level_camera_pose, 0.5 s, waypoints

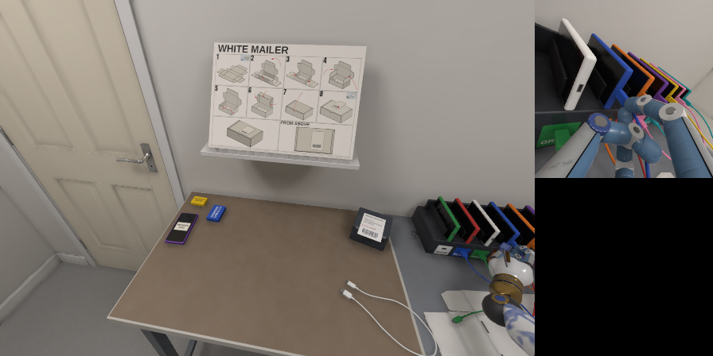R 751 609 456, 71 1 71, 71 0 -71, 14, tips 0 28 99, 7 5 144, -6 5 144. Base. Camera 718, 0 59 80, 100 0 0
R688652364571501571571500429014t500500500i500500500m500500500 B500500500

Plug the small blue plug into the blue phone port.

R687652365570501571571500430025t500500502i508504500m492505500
